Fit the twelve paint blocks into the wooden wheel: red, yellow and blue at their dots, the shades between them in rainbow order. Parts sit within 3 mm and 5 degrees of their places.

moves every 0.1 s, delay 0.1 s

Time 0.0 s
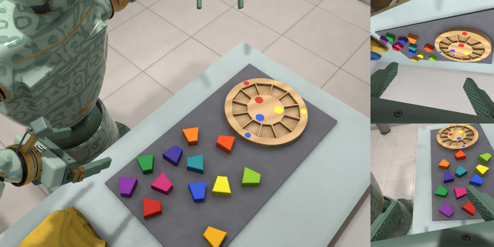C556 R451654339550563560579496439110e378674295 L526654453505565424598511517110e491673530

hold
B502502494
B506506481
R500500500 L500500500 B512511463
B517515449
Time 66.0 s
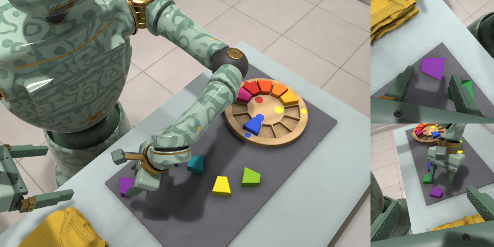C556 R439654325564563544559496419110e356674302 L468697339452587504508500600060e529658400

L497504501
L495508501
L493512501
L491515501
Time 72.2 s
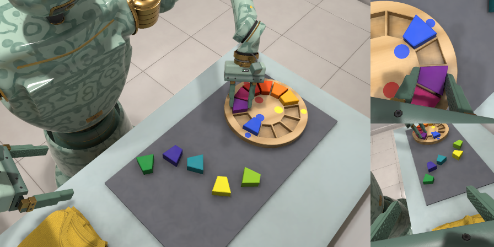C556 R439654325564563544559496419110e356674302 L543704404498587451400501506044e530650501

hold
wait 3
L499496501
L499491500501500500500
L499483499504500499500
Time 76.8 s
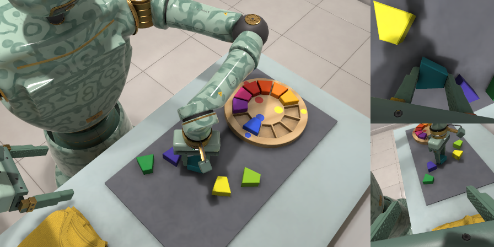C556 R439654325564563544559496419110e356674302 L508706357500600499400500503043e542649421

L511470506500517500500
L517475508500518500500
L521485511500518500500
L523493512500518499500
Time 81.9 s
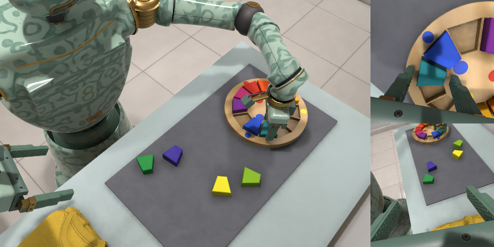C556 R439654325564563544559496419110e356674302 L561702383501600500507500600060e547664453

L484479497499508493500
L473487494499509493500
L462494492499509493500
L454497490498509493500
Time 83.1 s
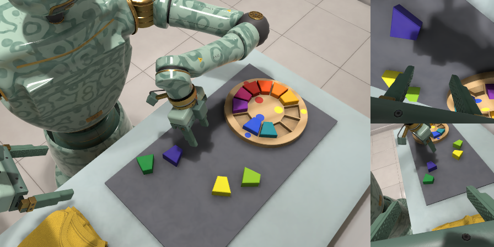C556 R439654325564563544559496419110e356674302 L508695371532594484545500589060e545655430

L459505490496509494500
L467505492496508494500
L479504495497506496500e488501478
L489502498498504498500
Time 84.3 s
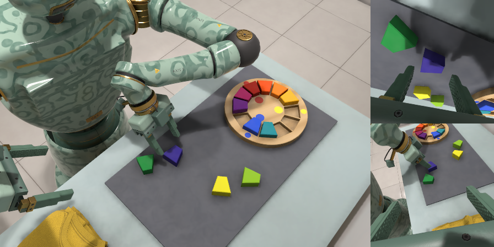C556 R438654325564563544559496419110e356674302 L491699366539588472558500581060e536652409

L507515495
L506514496
L505511497
L503507498
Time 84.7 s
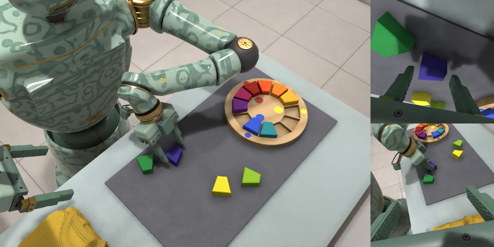C556 R439654325564563544559496419110e356674302 L494705364539588472558500581060e537660412

L501504499
hold
hold
L500500500500500500475
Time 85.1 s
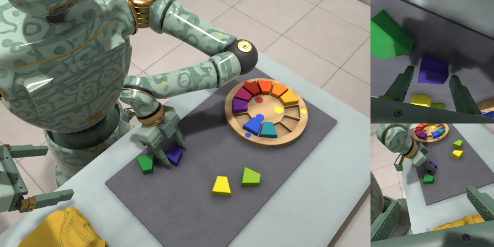C556 R439654325564563544559496419110e356674302 L494707364539588472558500581060e537663413

hold
hold
L499499501
hold
hold
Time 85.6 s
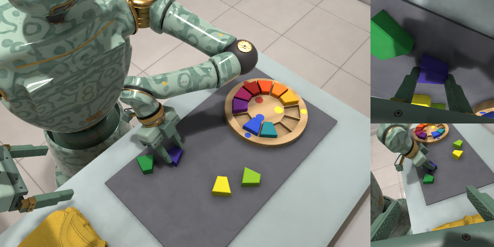C556 R439654325564563544559496419110e356674302 L494707364539588472558500581043e537663413

hold
L500495500500501500500e500501501
L501489501500502500500
L504480503499504500500
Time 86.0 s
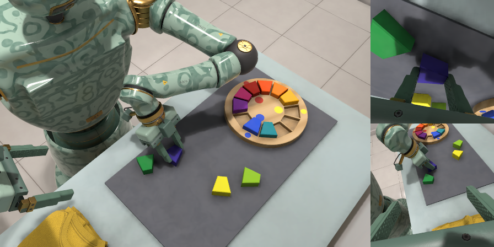C556 R439654325564563544559496419110e356674302 L494705364538588472559500581043e537663413

L508471505500507500500
L518470511500508500500
L527475516500508500500
L534485521500508500500e516515550
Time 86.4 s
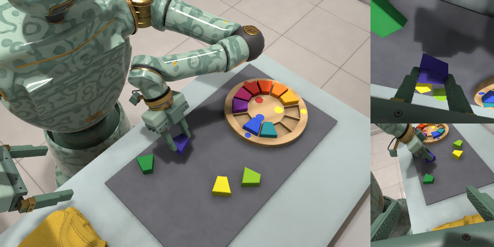C556 R438654325564563544559496419110e356674303 L500694367535588467567501574043e541657420

L538494523500508499500
L540499524500508499500
L540499524500508499500
L540500524500509499500
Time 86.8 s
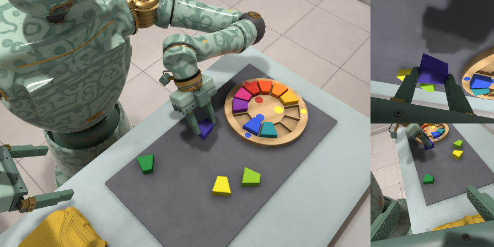C556 R439654325564563544559496419110e356674302 L517691377530588463576501565043e546666444

L540500524500509499500
L540500524500508499500
L538500523500508500500
L533502520500509500500e487489545
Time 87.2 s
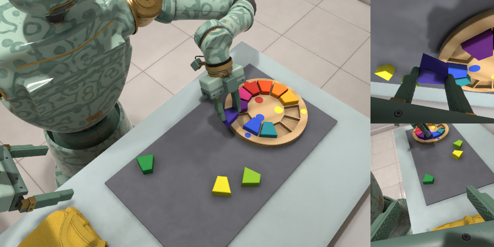C556 R439654325564563544559496419110e356674302 L535691388526588460584500555043e544669471

L526505516500509499500
L516507510500507499500
L508507505500504499500
L503506503
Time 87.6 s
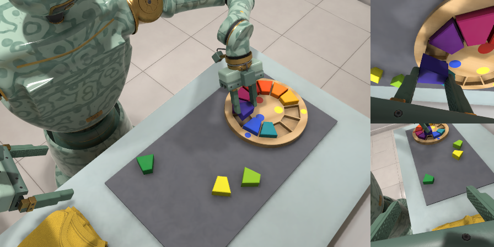C556 R439654325564563544559496419110e356674303 L545694393522588457589500545043e539664486

L500503501
hold
L499500500
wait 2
L500503500
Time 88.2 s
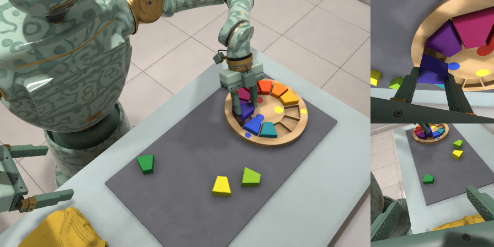C556 R439654325564563544559496419110e356674303 L545695394522588457590499545043e538663488

L500506500500501501500
L499510500
L499512501
L499512501
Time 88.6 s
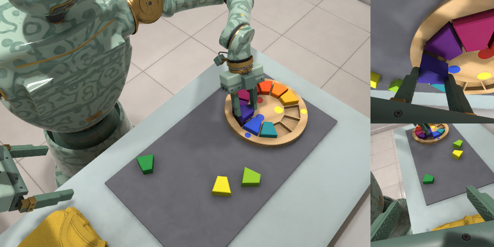C556 R439654325564563544559496419110e356674303 L545698394521588457590500544043e538664488

L500510501
L500509500
L500508500
L499505501
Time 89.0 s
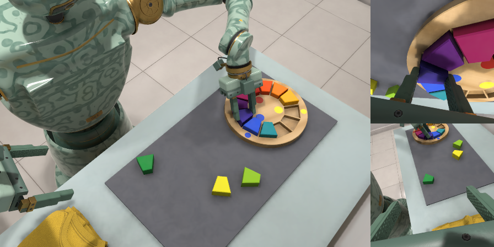C556 R439654325564563544559496419110e356674303 L545703394521588457590500544043e537665489

hold
hold
L500501500500500500517
hold
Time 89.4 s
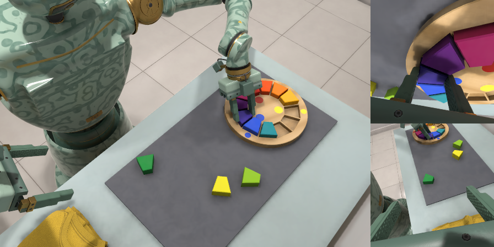C556 R439654325564563544559496419110e356674303 L545704394521588457590500544043e537665489

hold
hold
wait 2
L499495500
L499490500500502500500
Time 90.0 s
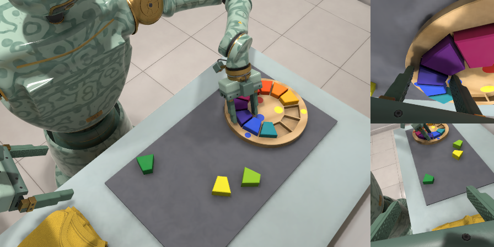C556 R439654325564563544559496419110e356674303 L545705394521588457590500544060e537665489

L499483497500507500500
L500479493501512500500
L501481481501515500500
L501488468501516500500
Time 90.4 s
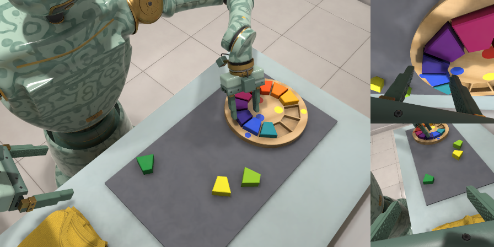C556 R439654325564563544559496419110e356674303 L545698392517588456594500535060e538665487

L502495456501517500500
L502498449500517500500
L502500446500517500500
L502502447500517499500
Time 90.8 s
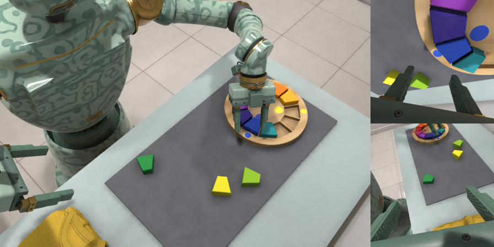C556 R439654325564563544559496419110e356674302 L546695374504589455600500510060e543676465

L502503454500517499500
L501504463500516499500
L501503477500512499500
L500502489500507500500
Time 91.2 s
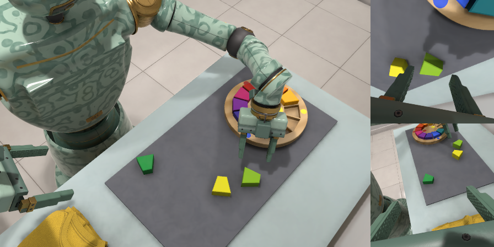C556 R439654325564563544559496419110e356674302 L546696354493590456599500483060e542679442

hold
hold
hold
L500499500
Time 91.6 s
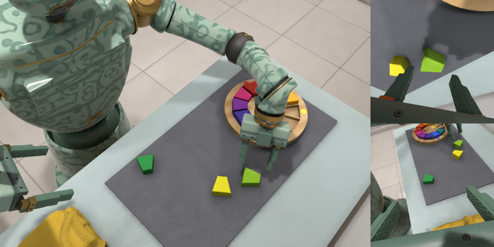C556 R439654325564563544559496419110e356674303 L546697351490590457597500477060e541680439

L500500500
L500504498
L499509496
L498514494
L497516494
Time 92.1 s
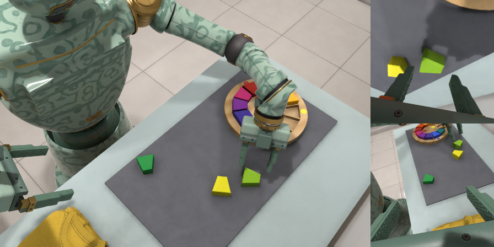C556 R439654325564563544559496419110e356674303 L546699350490590457597500477060e541681438

L498514494
L498511495
L499507497
L500503498
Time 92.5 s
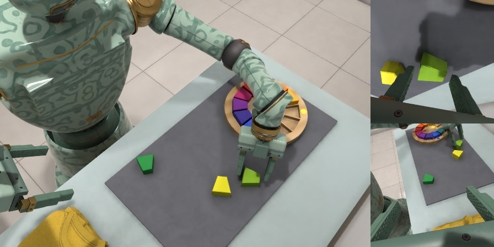C556 R439654325564563544559496419110e356674303 L545705347490590457597500477060e539684436

L500501499
L499500500
hold
L499499501500500500475
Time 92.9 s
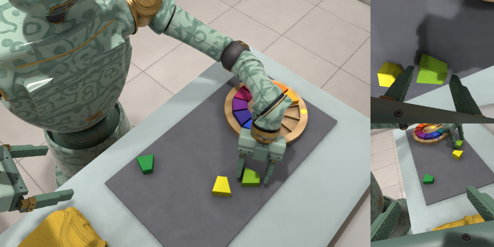C556 R439654325564563544559496419110e356674303 L546707346490590457597500477060e538685436

hold
hold
hold
hold
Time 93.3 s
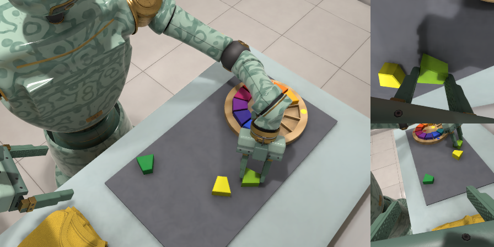C556 R439654325564563544559496419110e356674303 L545707347490590457597500477043e538685436

hold
L500495500500499500500
L501489500500496500500
L502479501500491500500
L503471503500485500500e506488500
L505471506500482500500
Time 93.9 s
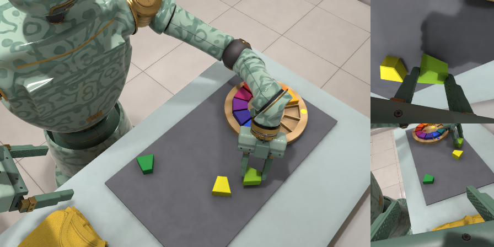C556 R439654325564563544559496419110e356674303 L546702346493590456599500484043e540682436

L507476507500482500500
L509485509500482500500
L509493511500482500500
L509498511500481500500
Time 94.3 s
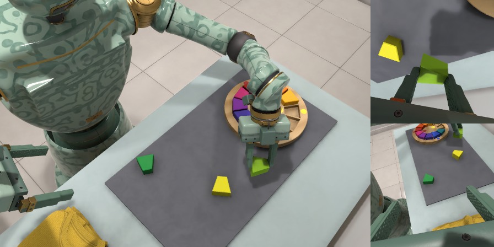C556 R439654325564563544559496419110e356674302 L549692349505590456599500512043e542677438

L509499511500481500500
L510499511500482500500
L510500512501482500500
L509500512501481499500
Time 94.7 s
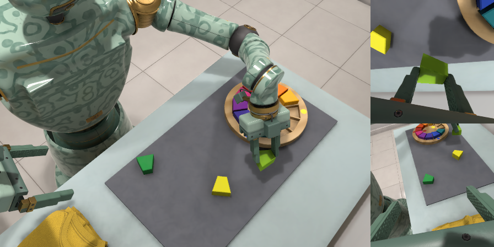C556 R439654325564563544559496419110e356674302 L553691354517589459592501539043e544675442

L509499512500481499500
L509499511500482500500
L509499512500482500500
L509499512500481500500
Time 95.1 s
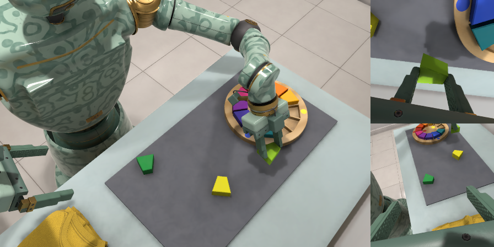C556 R439654325564563544559496419110e356674302 L557691359528589466577500564043e545672444

L509500512500481500500
L509499512500482500500
L509499513500482500500
L508499513500481500500
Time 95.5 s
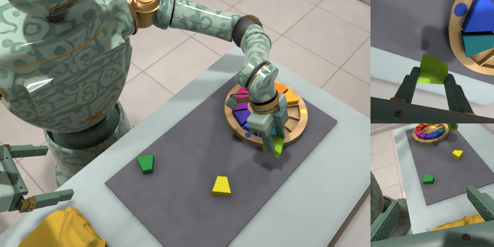C556 R439654325564563544559496419110e356674302 L562691364537589475556500583043e546669445

L508500512500481500500
L508499512500482500500
L508499513501482500500
L508499513500481500500
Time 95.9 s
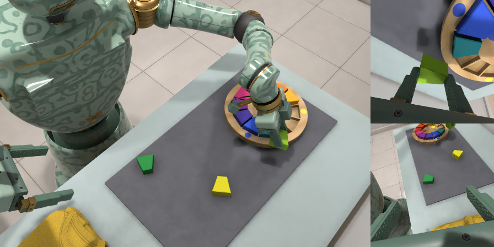C556 R439654325564563544559496419110e356674302 L565691370542589486531501595043e547666446

L508500513500481500500
L507499513500482500500
L507498512500482500500
L508499513500481500500
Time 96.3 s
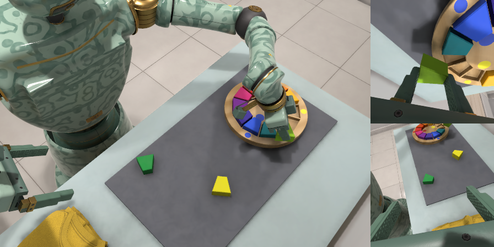C556 R439654325564563544559496419110e356674302 L569691375545589498503501600043e547662446

L507500513500481500500
L507499512500481500500
L507499512500482500500
L506499512500482500500
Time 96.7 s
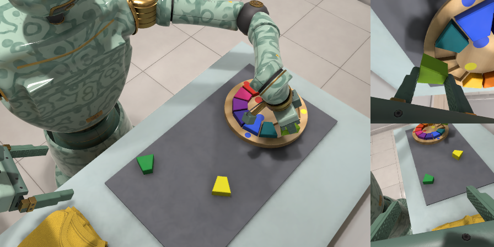C556 R439654325564563544559496419110e356674302 L572691381543590511474501596043e548657445

L506499513500481500500
L506499513500481500500
L506499512500482500500
L506499512500482500500
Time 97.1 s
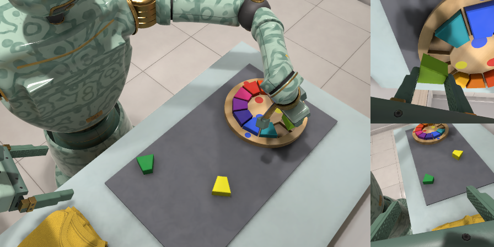C556 R439654325564563544559496419110e356674302 L575691386538590522448501585043e548653445

L506500512500482500500
L505502510500482500500
L503504508500482500500
L502506506500486500500
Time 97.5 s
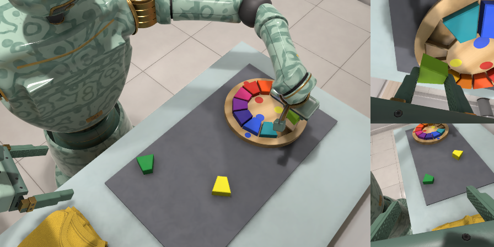C556 R439654325564563544559496419110e356674302 L578692391530590532426501567043e548649444

L501506504500492500500
L499505502500496500500
L499503500
hold
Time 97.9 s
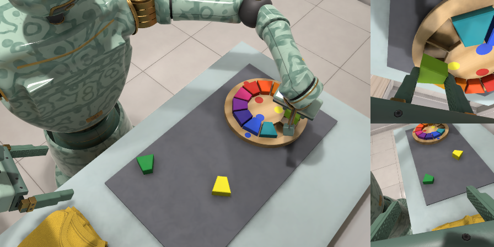C556 R439654325564563544559496419110e356674302 L578695393525590536417501556043e548649443

hold
hold
L499502501
L499506501
L500510500
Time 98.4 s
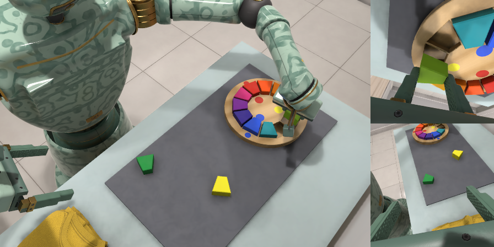C556 R439654325564563544559496419110e356674302 L578696392525590536417501556043e548649443

L500512500
L500511500
L499510501
L499509501
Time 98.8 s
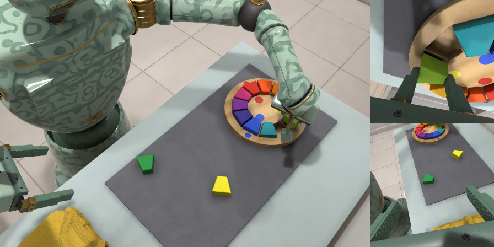C556 R439654325564563544559496419110e356674302 L579701392525590536417501556043e548652443

L500508500
L500505500
hold
hold
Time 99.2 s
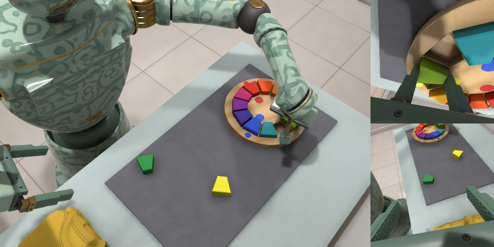C556 R438654325564563544559496419110e356674302 L578704392525590536417501556043e548654443

L500501500500500500517
hold
L500500501
hold
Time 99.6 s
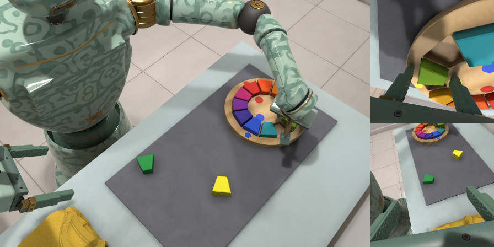C556 R439654325564563544559496419110e356674302 L579704392525590536417500556060e548654442

hold
hold
L500495500
L499490500500502500500
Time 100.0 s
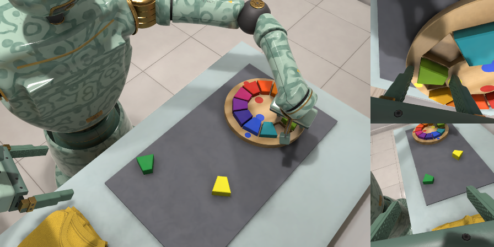C556 R439654325564563544559496419110e356674302 L579704392525590536417501556060e548654443

L498482498499507500500
L495477495499511501500
L487480488499514501500
L478488480499516501500
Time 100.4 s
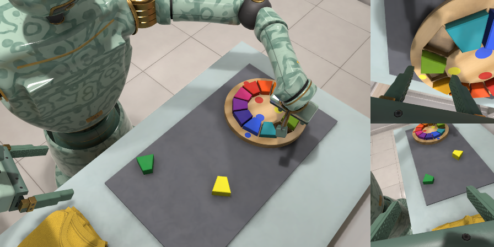C556 R439654325564563544559496419110e356674302 L577696391529590532424501565060e548651444

L470494472499517501500
L464498468499517502500
L461500466499517502500
L461500466499517502500
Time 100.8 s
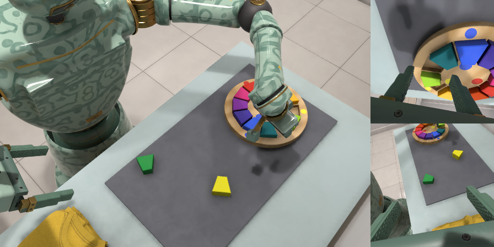C556 R439654325564563544559496419110e356674302 L563694378534591522444501583060e547650439

L461500466499517502500
L461500466499517502500
L460500465499517502500
L460500465499517502500
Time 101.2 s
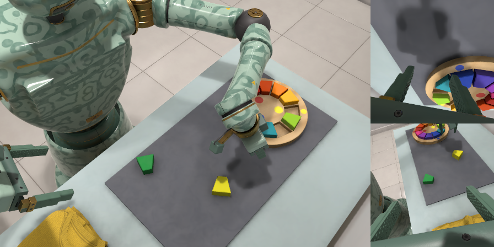C556 R439654325564563544559496419110e356674302 L546694362536592512467500594060e544650427

L460501466499517502500e486510469
L461503468499516502500e485513470
L467505472499516502500
L473505477499516502500
